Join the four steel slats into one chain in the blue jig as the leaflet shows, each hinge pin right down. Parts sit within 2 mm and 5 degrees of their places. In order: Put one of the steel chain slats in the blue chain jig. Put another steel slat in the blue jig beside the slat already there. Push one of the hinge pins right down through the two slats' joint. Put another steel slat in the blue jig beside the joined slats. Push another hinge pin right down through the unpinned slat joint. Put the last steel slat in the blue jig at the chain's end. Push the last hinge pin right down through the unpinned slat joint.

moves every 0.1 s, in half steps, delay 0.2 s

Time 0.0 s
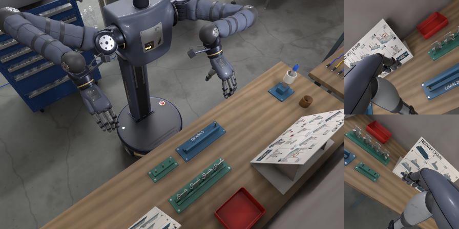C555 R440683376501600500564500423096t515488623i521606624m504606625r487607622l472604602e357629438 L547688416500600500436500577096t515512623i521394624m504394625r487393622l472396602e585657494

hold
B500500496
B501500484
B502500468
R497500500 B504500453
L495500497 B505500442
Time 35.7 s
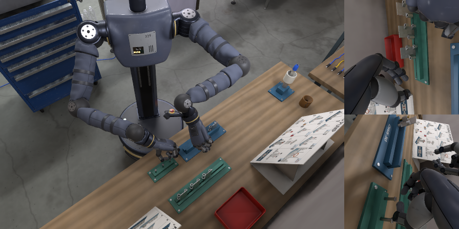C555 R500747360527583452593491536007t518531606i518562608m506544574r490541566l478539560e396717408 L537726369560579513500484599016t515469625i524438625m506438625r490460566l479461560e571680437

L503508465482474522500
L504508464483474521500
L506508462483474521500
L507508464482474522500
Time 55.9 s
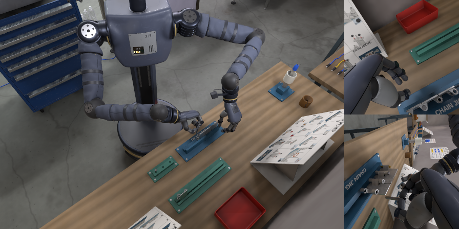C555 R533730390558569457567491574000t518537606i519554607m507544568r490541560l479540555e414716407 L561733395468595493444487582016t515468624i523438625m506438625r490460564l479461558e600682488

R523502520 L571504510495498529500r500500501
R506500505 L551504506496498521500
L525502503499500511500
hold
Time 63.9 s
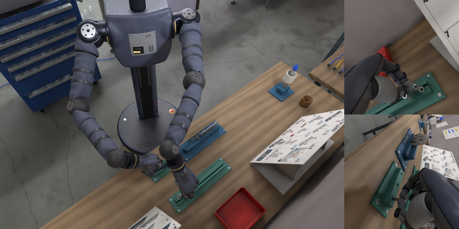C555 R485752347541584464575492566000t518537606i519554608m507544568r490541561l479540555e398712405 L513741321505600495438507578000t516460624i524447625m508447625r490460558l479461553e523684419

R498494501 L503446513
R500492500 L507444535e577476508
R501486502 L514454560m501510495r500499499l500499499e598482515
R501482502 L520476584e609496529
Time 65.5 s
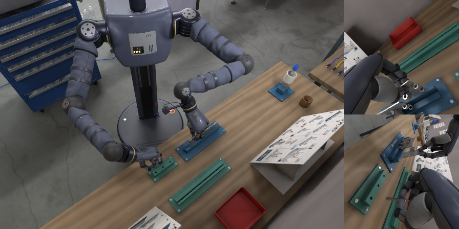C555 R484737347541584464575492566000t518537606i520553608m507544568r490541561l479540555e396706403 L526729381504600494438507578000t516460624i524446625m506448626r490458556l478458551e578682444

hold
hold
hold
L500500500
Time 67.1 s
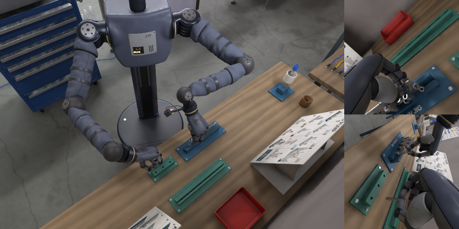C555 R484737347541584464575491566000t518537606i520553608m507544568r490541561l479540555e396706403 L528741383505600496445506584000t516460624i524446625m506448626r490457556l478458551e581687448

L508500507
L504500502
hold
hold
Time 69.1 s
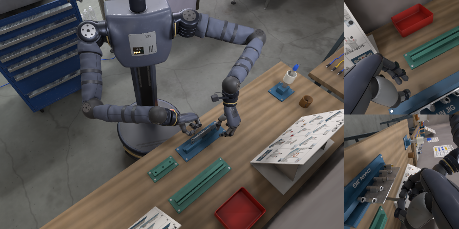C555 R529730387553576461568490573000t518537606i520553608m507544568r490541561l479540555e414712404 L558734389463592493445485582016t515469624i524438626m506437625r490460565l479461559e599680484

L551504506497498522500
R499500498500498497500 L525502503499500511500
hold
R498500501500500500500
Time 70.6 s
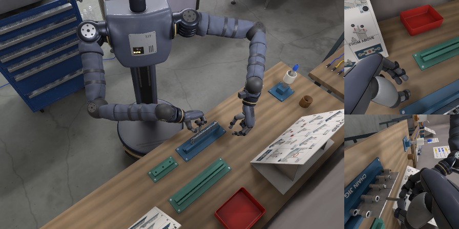C555 R534732390553575462567490573000t518537606i520553608m507544568r490541561l479540555e419713405 L571734391445583490448476582017t515469624i524437626m506437625r490460566l479461559e601678496

R500518500
R500514500
R500512500
R498512501
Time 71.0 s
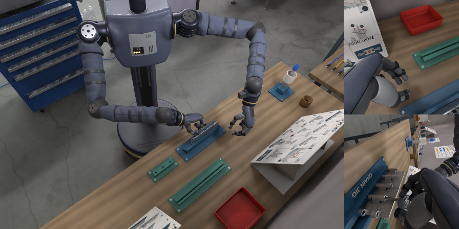C555 R534737390553575462567490573000t518537606i520553608m507544568r490541561l479540555e418715407 L571734391445583490448476582017t515469624i524437626m506437625r490460566l479461559e601678496

R498508501
R500504500
hold
hold
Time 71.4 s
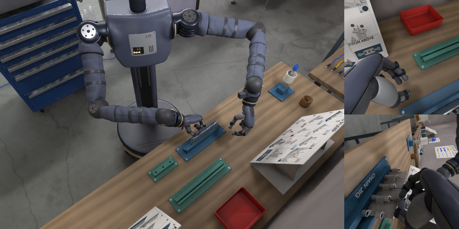C555 R534739390553575462567490573000t518537606i520553608m507544568r490541561l479540555e418716407 L571734391445583490448476582017t515469624i524437626m506437625r490460566l479461559e601678496

R498508501498500501500
R500514503
R500520503
R500520500t501502499i500498499
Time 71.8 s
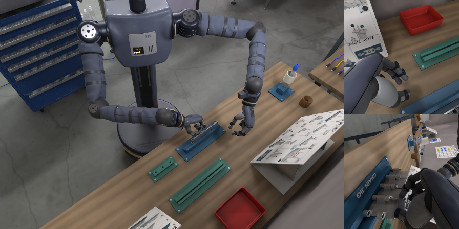C555 R534740390553575461567491573000t518537606i520553608m507544568r490541561l479540555e418717408 L571734391445583490448476582017t515469624i524437626m506437625r490460566l479461559e601678496

R500514500t500501500i500499500
R500508500t500499500i500501500
Rt500497500i500502500
Rt500496501i500504500
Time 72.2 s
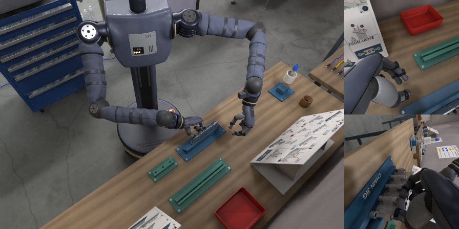C555 R534744390553575461567491573000t518537606i519553609m507544568r490541561l479540555e418718409 L571734391445583490448476582017t515469624i524437626m506437625r490460566l479461559e601678496

R500496500t500495501i500505500
R497490500t500495500i499508500m500500503r500500502l500500502
R490468500t500498499i499506499m500500504r500499503
R477446500t500499499m500500504
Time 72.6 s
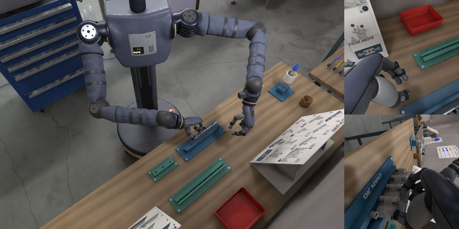C555 R534744390553575461567491573003t518532607i519558608m507544568r490541561l479540555e418718409 L571734391445583490448476582017t515469624i524437626m506437625r490460566l479461559e601678496

R460428498t499492501i498510499m499500503r500499503l500500502 L500498500
R445422495t499490500i498512500r500500502
R447430493t499490501r500500502
R458450495500500500500m500500501
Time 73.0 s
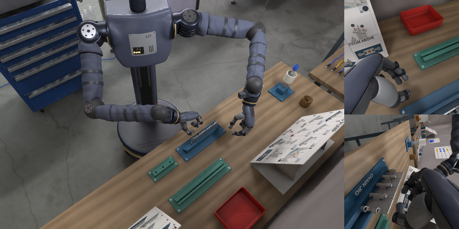C555 R528731390553575461567491573013t517527607i518567607m506543573r490540564l478540558e414715406 L572734391445583490448476582017t515469624i524437626m506437625r490460566l479461559e601678496

R478472497t500498500l501499501
hold
hold
hold
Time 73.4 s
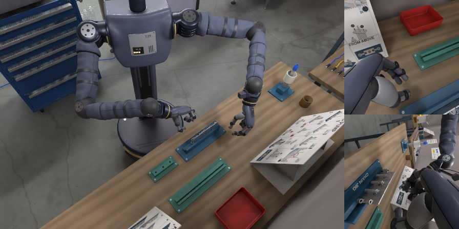C555 R520722389553575461567491573024t517520607i517575608m506543574r490540566l479539559e407711403 L571734391445583490448476582017t515469624i524437626m506437625r490460566l479461559e601678496

Rt499499500
hold
hold
hold
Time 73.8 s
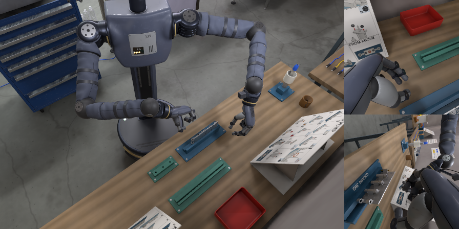C555 R520722389553575461567491573024t517519607i517575608m506543574r490540566l479539559e407711403 L571734391445583490448476582017t515469624i524437626m506437625r490460566l479461559e601678496

hold
hold
hold
hold
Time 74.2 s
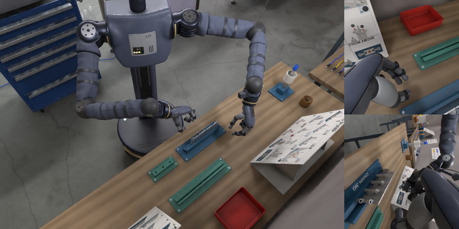C555 R520722389553575461567491573025t516519607i517575608m506543574r490540566l479539559e407711403 L572734391445583490448476582017t515469624i524437626m506437625r490460566l479461559e601678496

done
